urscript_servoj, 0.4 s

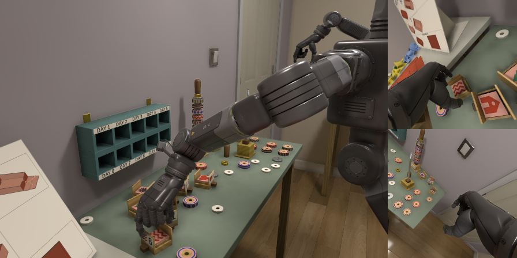R joints 110 76 -78 109 100 -80 7, 421 -321 404, 0 0 -100, 87 50 0, 35, tips 15 13 124, 15 81 126, 6 43 74, -10 40 66, -22 39 59. L joints 95 105 -125 102 41 -66 111, 220 673 57, 0 0 -100, 4 -100 0, 45, tips 15 -6 125, 15 -88 125, 6 -43 73, -10 -40 63, -21 -40 58. Torso joints 307. Base. Camera -317 993 499, 73 -61 -29, -64 -77 -1
servoj([1.9171, 1.3184, -1.3617, 1.9038, 1.7537, -1.3889, 0.1226]) # right
rq_move(163) # right
set_thumb([0.015, 0.013, 0.124]) # right
set_index([0.015, 0.081, 0.126]) # right
set_middle([0.006, 0.043, 0.074]) # right
set_ring([-0.010, 0.040, 0.066]) # right
set_little([-0.022, 0.039, 0.059]) # right
servoj([1.6551, 1.8292, -2.1839, 1.7744, 0.7098, -1.1580, 1.9456]) # left
rq_move(136) # left
set_thumb([0.015, -0.006, 0.125]) # left
set_index([0.015, -0.088, 0.125]) # left
set_middle([0.006, -0.043, 0.073]) # left
set_ring([-0.010, -0.040, 0.063]) # left
set_little([-0.021, -0.040, 0.058]) # left
set_torso([0.307])
set_base([0.000, 0.000, 0.0000])

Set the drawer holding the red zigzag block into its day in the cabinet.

rq_move(162) # right
set_thumb([0.014, 0.012, 0.124]) # right
set_middle([0.006, 0.044, 0.073]) # right
set_ring([-0.010, 0.040, 0.065]) # right
set_little([-0.021, 0.039, 0.059]) # right
servoj([1.6270, 1.9688, -2.0991, 1.8178, 0.6702, -0.9487, 1.6866]) # left
rq_move(137) # left
set_thumb([0.015, -0.005, 0.124]) # left
set_middle([0.006, -0.043, 0.074]) # left
set_ring([-0.010, -0.040, 0.066]) # left
set_little([-0.021, -0.040, 0.059]) # left
set_base([0.000, 0.000, -0.0001])
